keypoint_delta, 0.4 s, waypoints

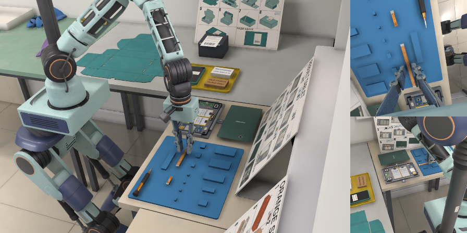R -32 824 1016, 0 100 0, -93 0 37, 20. Base. Camera 1642, -4 57 82, 100 8 0

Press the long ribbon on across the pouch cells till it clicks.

R500507500500500500500501500 B500500500
